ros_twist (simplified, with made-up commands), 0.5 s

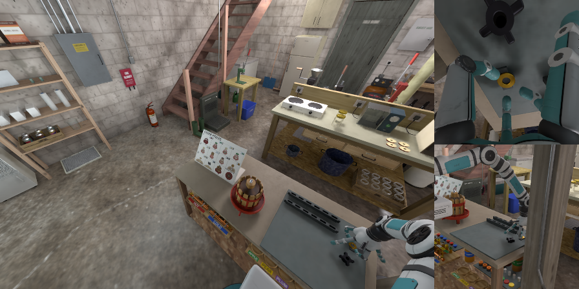R 667 -166 32, 0 0 -100, 94 35 0, 49, tips 0 -32 133, 112 -36 130, 19 26 133, -19 26 133, -108 -35 133. Base. Camera 8 241 954, 57 49 -66, 65 -76 0

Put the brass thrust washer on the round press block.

twist: {linear: {x: -0.001, y: -0.003, z: -0.022}, angular: {x: 0.00, y: 0.00, z: -0.02}}
gripper: {position: 0.034}
thumb: {thumb_x: 0.000, thumb_y: 0.005, thumb_z: -0.001}
index: {index_x: 0.000, index_y: 0.000, index_z: 0.000}
middle: {middle_x: -0.009, middle_y: -0.012, middle_z: -0.001}
ring: {ring_x: 0.009, ring_y: -0.012, ring_z: -0.001}
little: {little_x: 0.000, little_y: 0.000, little_z: 0.000}
cmd_vel: {linear: {x: 0.000, y: 0.000}, angular: {z: 0.000}}
